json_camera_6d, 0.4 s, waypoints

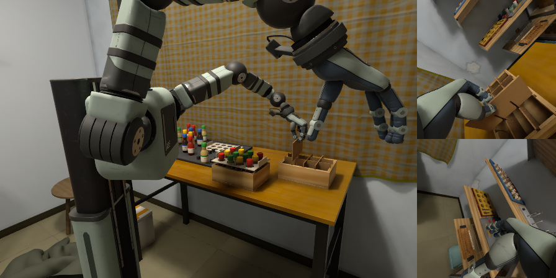R 197 -7 343, 4 96 27, 99 -1 -11, 81, tips 13 -10 103, 18 89 104, 3 90 105, -11 90 102. L 396 2 1075, 5 98 20, -84 -7 54, 0, tips 13 -34 104, 20 -45 106, 6 -46 105, -8 -36 47. Base. Camera 472, -4 -96 -27
{"right": {"position": [0.197, -0.007, 0.343], "rotation": [0.100, -0.268, 0.958, 0.994, -0.012, -0.107], "gripper": 0.081, "thumb": [0.013, -0.010, 0.103], "index": [0.018, 0.089, 0.104], "middle": [0.003, 0.090, 0.105], "ring": [-0.011, 0.090, 0.102]}, "left": {"position": [0.396, 0.002, 1.075], "rotation": [-0.545, 0.194, -0.816, -0.837, -0.067, 0.543], "gripper": 0.000, "thumb": [0.013, -0.034, 0.104], "index": [0.020, -0.045, 0.106], "middle": [0.006, -0.046, 0.105], "ring": [-0.008, -0.036, 0.047]}, "base": [0.000, 0.000, 0.000]}

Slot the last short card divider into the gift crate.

{"right": {"position": [0.197, -0.007, 0.343], "rotation": [0.100, -0.269, 0.958, 0.994, -0.013, -0.107], "gripper": 0.081, "thumb": [0.013, -0.010, 0.103], "index": [0.018, 0.089, 0.104], "middle": [0.003, 0.090, 0.105], "ring": [-0.011, 0.090, 0.102]}, "left": {"position": [0.397, 0.019, 1.079], "rotation": [-0.545, 0.195, -0.815, -0.837, -0.066, 0.544], "gripper": 0.000, "thumb": [0.013, -0.042, 0.102], "index": [0.019, -0.040, 0.104], "middle": [0.005, -0.043, 0.104], "ring": [-0.008, -0.035, 0.048]}, "base": [0.000, -0.001, -0.001]}
